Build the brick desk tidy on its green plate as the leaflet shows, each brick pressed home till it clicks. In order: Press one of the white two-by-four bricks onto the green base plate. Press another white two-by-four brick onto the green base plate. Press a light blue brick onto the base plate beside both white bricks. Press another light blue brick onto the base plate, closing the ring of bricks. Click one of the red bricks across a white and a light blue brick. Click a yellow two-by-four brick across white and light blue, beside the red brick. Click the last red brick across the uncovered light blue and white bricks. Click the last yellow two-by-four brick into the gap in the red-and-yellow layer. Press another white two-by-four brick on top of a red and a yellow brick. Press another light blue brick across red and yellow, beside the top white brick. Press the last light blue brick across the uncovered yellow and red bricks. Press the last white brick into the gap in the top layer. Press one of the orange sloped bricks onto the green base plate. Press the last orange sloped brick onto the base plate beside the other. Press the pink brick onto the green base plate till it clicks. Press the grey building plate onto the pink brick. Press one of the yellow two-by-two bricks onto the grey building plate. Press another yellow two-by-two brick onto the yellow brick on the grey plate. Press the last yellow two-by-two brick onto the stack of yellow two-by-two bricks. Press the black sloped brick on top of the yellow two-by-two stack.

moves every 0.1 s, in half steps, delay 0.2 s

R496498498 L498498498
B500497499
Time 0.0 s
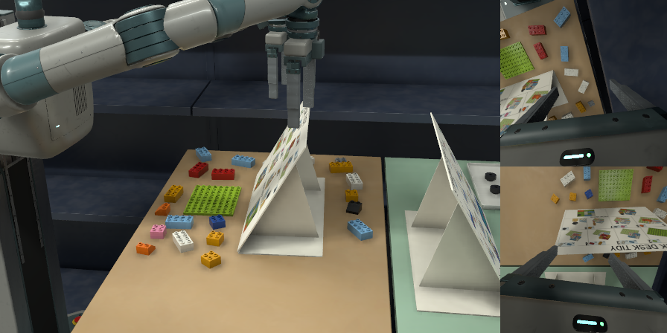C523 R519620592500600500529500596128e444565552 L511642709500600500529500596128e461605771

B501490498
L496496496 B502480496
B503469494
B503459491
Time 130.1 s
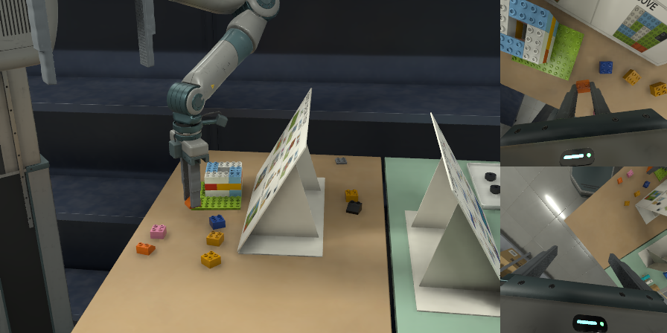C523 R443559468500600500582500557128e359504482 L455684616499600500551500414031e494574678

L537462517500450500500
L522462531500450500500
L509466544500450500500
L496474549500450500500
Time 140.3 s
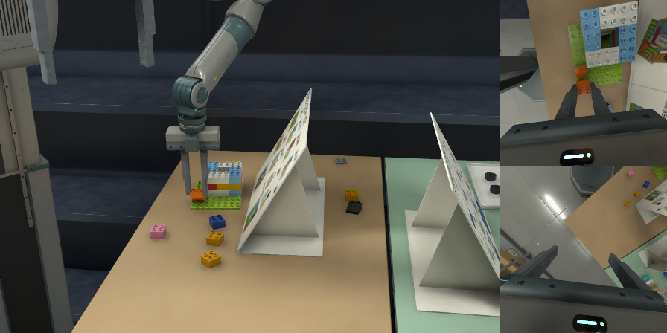C523 R443559467500600500582500557128e359504482 L455685631500600500600500498031e492566687

L495520497
L493528498
L496526501
L497520503
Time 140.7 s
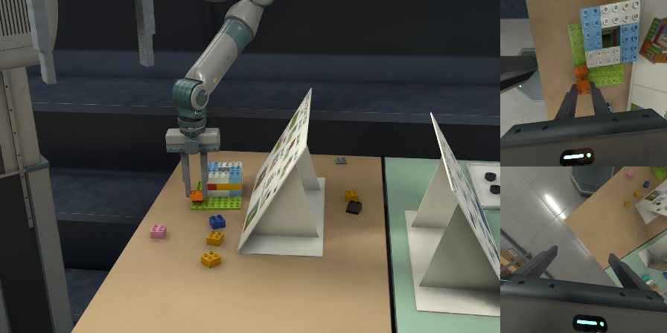C523 R443559468500600500582500557128e359504482 L455687630500600500600500498031e492567687

L498518501
L496522501
L496526501
L496522501
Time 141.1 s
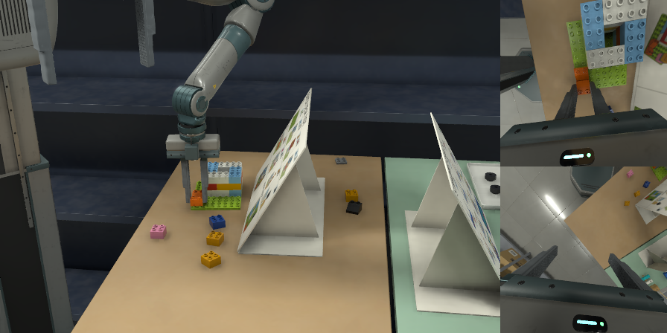C523 R443559468500600500582500557128e359504482 L455691631500600500600500498031e491570686

L496516501
L496508501
L496502501
L496500501
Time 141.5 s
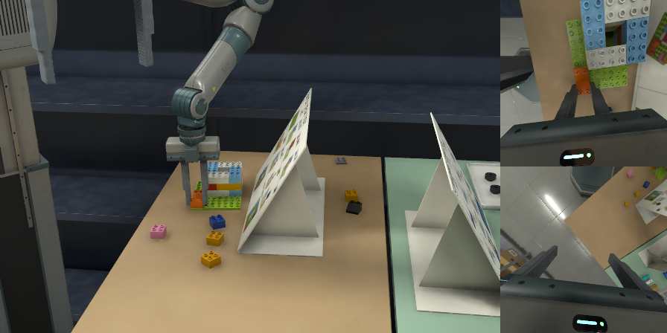C523 R442559468500600500582500557128e359504482 L455692630501600500600499498031e491571686

hold
hold
hold
L497498500500500500500
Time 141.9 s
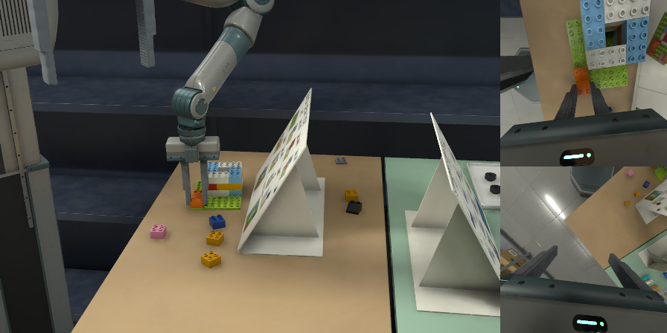C523 R443559468500600500582500557128e359504483 L455692630501600500600499498031e491571686

hold
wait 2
L498498501500500500511
hold
hold
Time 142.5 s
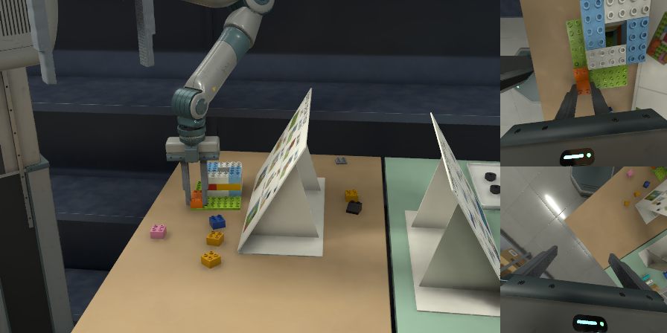C523 R443559467500600500582500557128e359504482 L455692630501600500600499498031e491572686

hold
L496490501
L496470501
L496444498498500501500
L495416497
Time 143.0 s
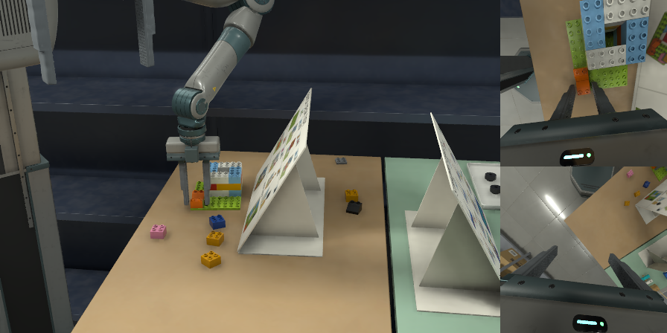C523 R443559468500600500582500557128e359504482 L455692630500600500600500498042e491571686

L494406492498494501500
L487416484500480500500
L483440475500466500500
L477464465500456500500
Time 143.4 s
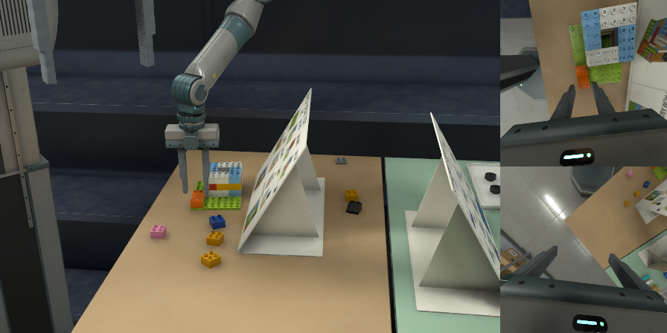C523 R443559468500600500582500557128e359504482 L455681630500600500600500498042e492564688

L475480459500452500510
L472492456500450500500
L471500454500450500500
L471504454500450500500
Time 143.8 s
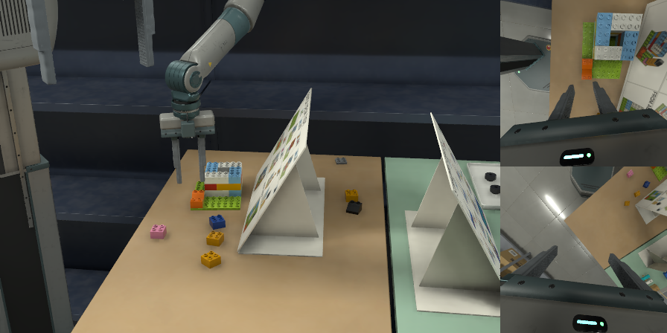C523 R443559467500600500582500557128e359504482 L452674626500600500598500518052e492564687

L471508454500450500500
L471512454500450500500
L471514454500450500500
L472516456500450500500
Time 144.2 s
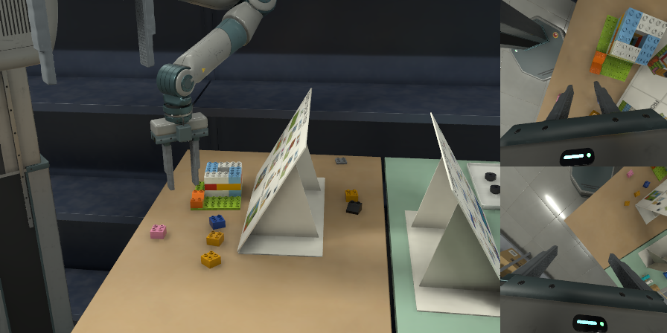C523 R443559468500600500582500557128e359504482 L448674619500600500591500541052e492573683

L472516456500450500500
L472516456500450500500e487562462
L472516456500450500500
L472516456500450500500
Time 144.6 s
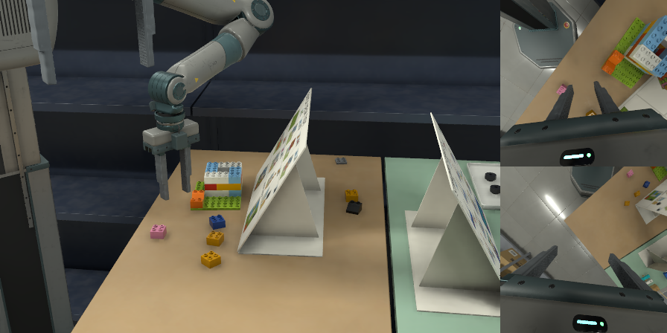C523 R443559467500600500582500557128e359504482 L444677611500600500574500567052e490584678

L472518456500450500500
L473520457500450500500
L475522459500450500500
L475524459499450498500
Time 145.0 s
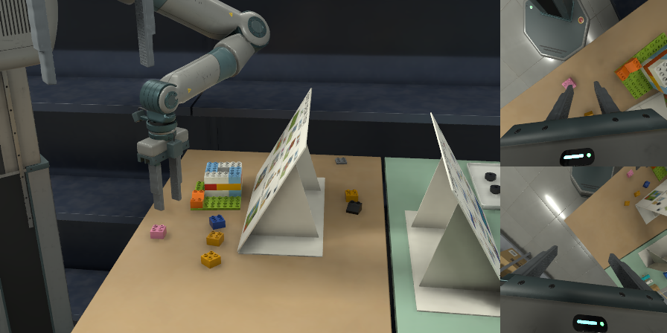C523 R443559467500600500582500557128e359504483 L440679604500600500554500584052e487594672

L476528463499452498500
L481532469499454498500
L485530478500460500500
L490522488
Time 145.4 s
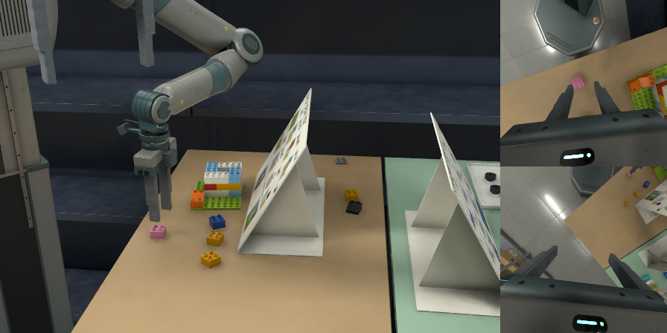C523 R443559467500600500582500557128e359504483 L436683599500600500532500595052e482603668

L494510492500486500500
L496502498
hold
hold
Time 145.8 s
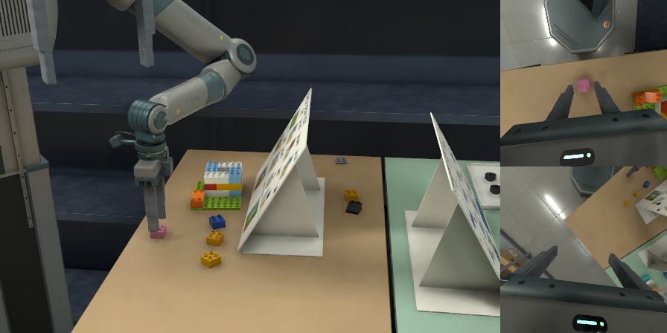C523 R443559468500600500582500557128e359504483 L434688595499600500512500599052e478608667

L498510501
L498520501
L497528500
L497526500e498506494
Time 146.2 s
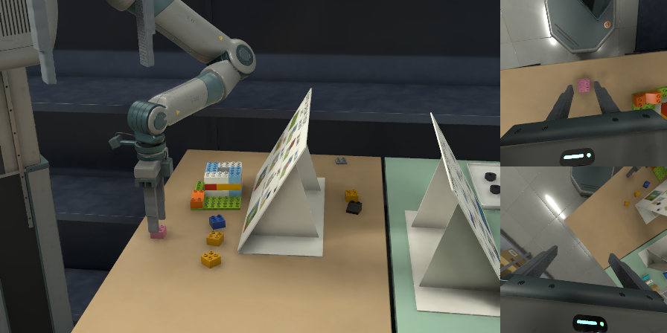C523 R443559468500600500582500557128e359504483 L434688595500600500512500599052e478608667

L497518500
L497510500
hold
hold
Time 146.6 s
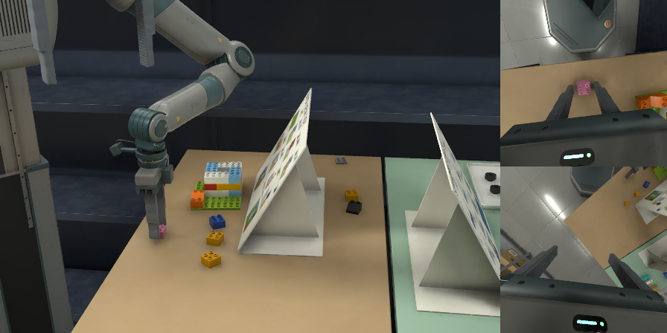C523 R443559467500600500582500557128e359504483 L434692595500600500512500599052e477609666

hold
L498498501500498500460
L498498501500498500460
L498498501500498500469
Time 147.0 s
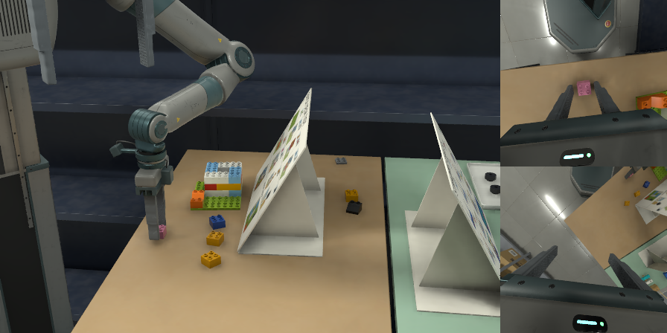C523 R443559467500600500582500557128e359504483 L434693595500600500512500599052e477610666

hold
L498496501
L506484508
L518470519
L543460540499498498500
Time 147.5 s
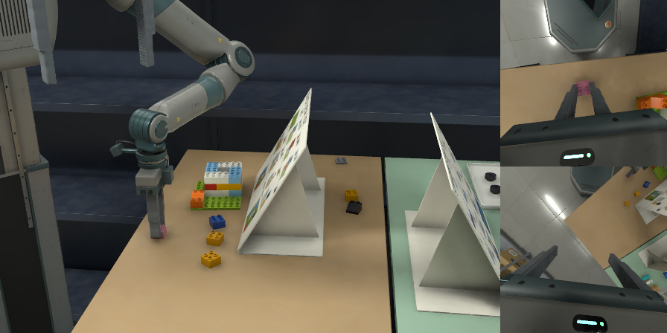C523 R443559467500600500582500557128e359504483 L434693595499600500511500599031e477609666

L563460560500496500500
L581466576500494500500
L589472585500494500500
L595476590500494500500
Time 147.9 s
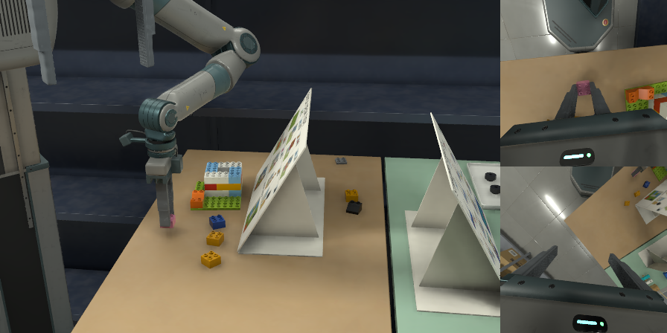C523 R443559467500600500582500557128e359504483 L440688600500600500510500600031e481602672

L597478592500494500500
L598480590500494500500
L597484589500494500500
L590496584
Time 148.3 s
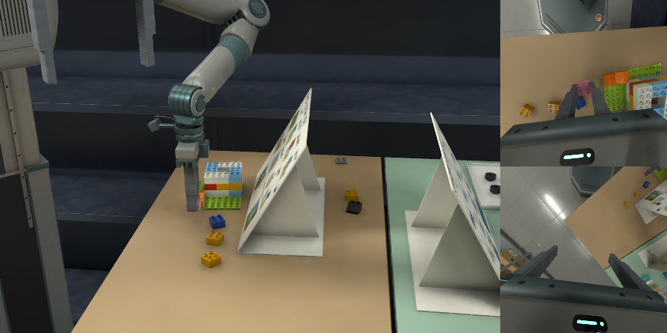C523 R443559468500600500582500557128e359504483 L457684615499600500506500600031e488583683

L581512576502496499500
L561526556502496499500
L537534537
L518526519
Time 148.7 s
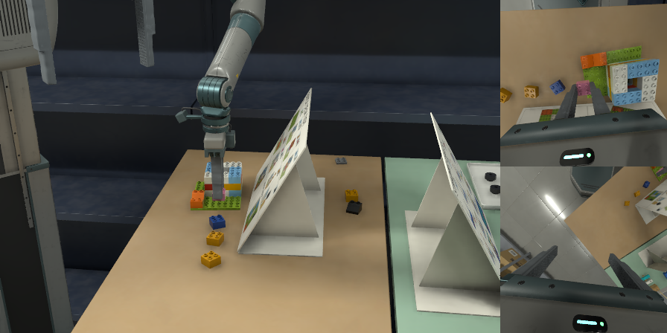C523 R443559468500600500582500557128e359504482 L471684627499600500504500600031e491564690

hold
L500504503
hold
hold
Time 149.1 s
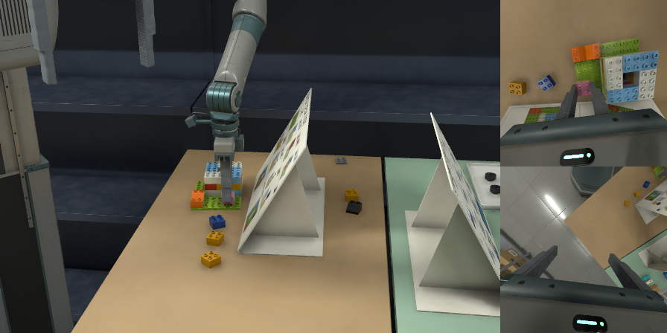C523 R443559467500600500582500557128e359504482 L475688630499600501502500600031e491563690

hold
L497502500
L496506501
L496510501
L496514501
L496520501
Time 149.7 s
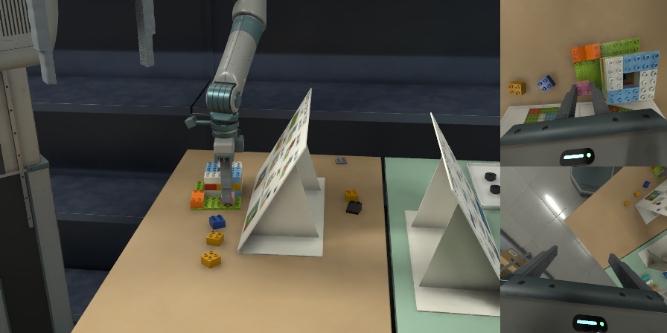C523 R443559468500600500582500557128e359504482 L475689630499600501502499600031e491564690

L496524501
L496524501
L497522503
L497514503
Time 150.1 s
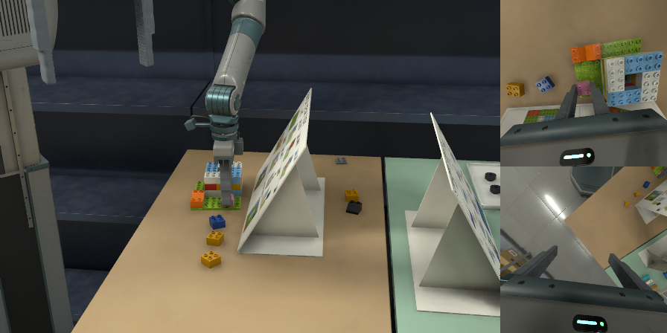C523 R442559468500600500582500557128e359504482 L474690630500600501503499600031e490565690

L498502501
L498500501
hold
hold
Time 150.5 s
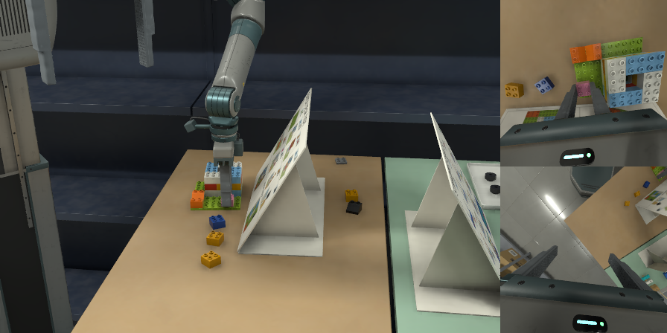C523 R443559468500600500582500557128e360504483 L474691630500600501503499600031e490566690

hold
hold
hold
L497494503500500503500
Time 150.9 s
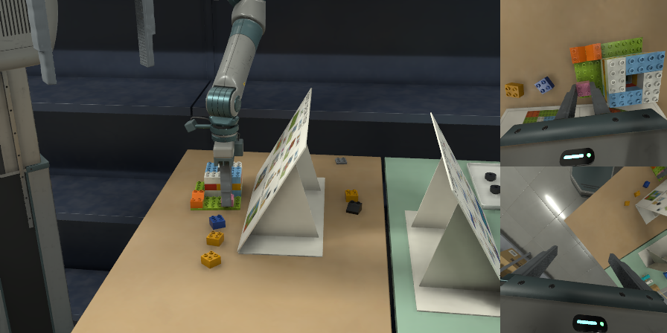C523 R443559467500600500582500557128e359504483 L474691630500600500503500600031e490566690

L497490503499500508500
hold
hold
L496500501
L496506501
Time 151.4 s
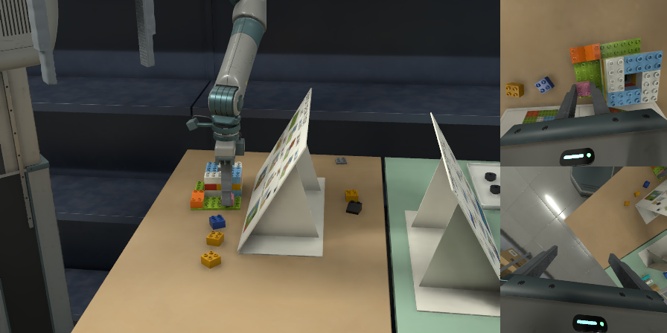C523 R443559468500600500582500557128e359504483 L474690631497600500503500600031e490564690

L496512501
L497514500
L497516500
L496522501
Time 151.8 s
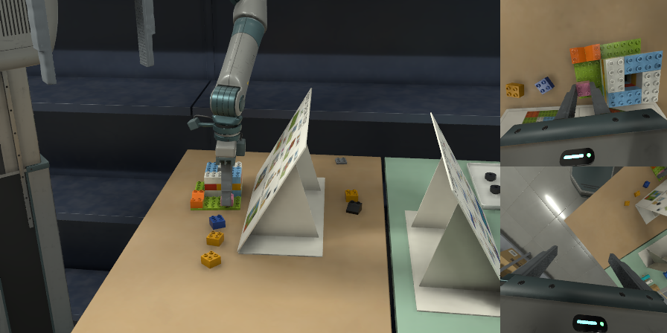C523 R443559467500600500582500557128e359504482 L474691631496600500502500600031e490564690

hold
hold
L497514500
L498508501
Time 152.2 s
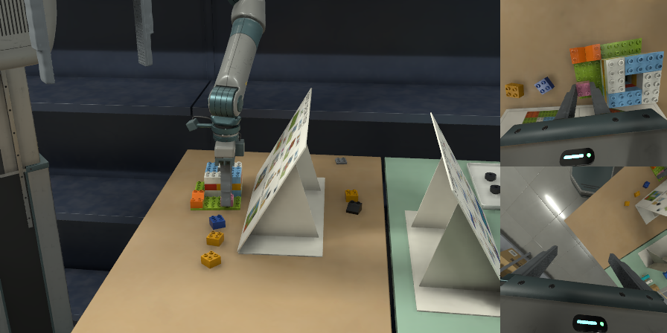C523 R442559468500600500582500557128e360504483 L474691631497600500502500600031e490565690

L498506501
hold
hold
hold
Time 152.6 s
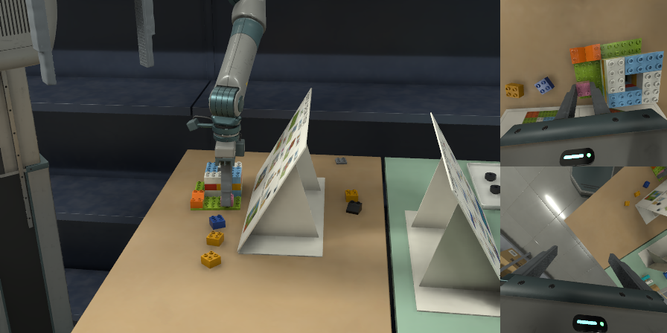C523 R443559468500600500582500557128e360504483 L474691631496600500503500600031e490565690

L497498500
L497490500
hold
hold
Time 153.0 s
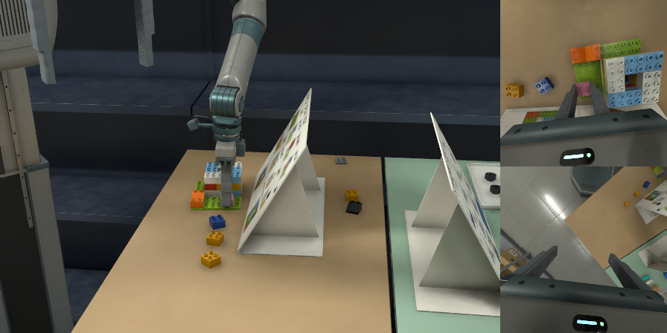C523 R442559467500600500582500557128e359504483 L474691630496600500503500600031e490565690

L497498500
L497504500
L497512500
L498516501
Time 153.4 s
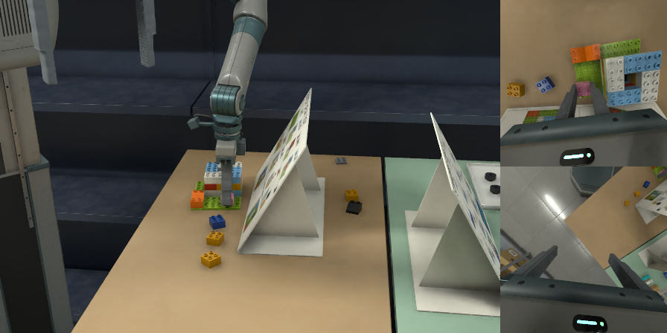C523 R443559467500600500582500557128e359504482 L474690630496600500503500600031e490564690

L497518503
L497520503
L497522503
L497520503
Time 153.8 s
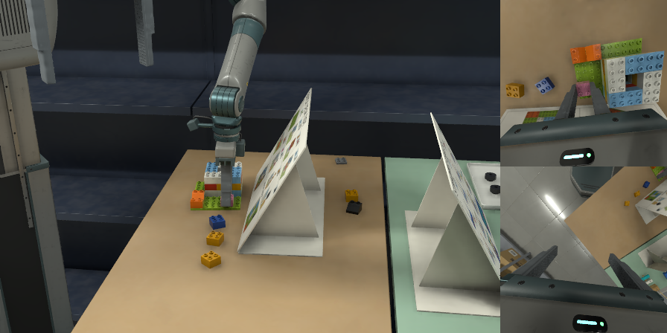C523 R442559468500600500582500557128e359504483 L474691630496600500502500600031e490565690

L497514503
L498508501
L498506501
hold
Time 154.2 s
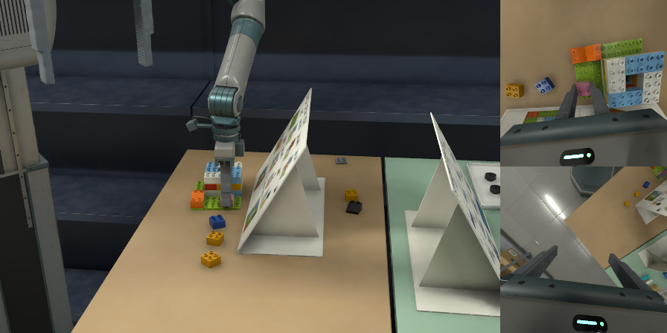C523 R442559468500600500582500557128e360504483 L474691630497600500503500600031e490565690

L498504501
hold
hold
hold
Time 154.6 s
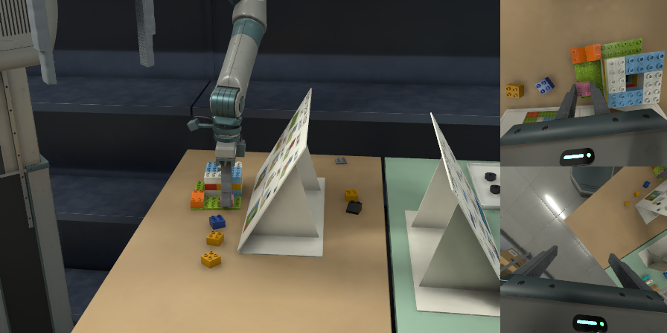C523 R443559468500600500582500557128e359504483 L474691630496600500503500600031e490565690

L498496501
L500488503
hold
L498490501
L496500501
L496506501
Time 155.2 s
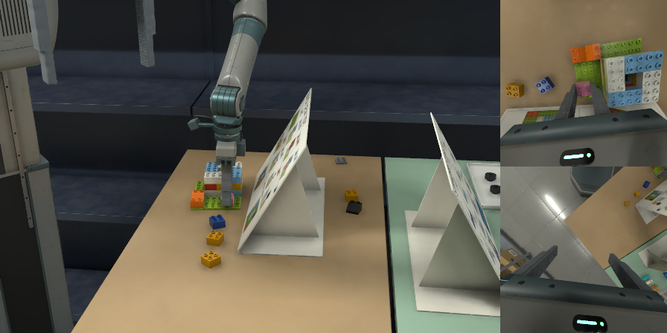C523 R443559467500600500582500557128e359504483 L474691630496600500503500600031e490564690

L497512500
L497514500
L497516500e501516492
L496520501
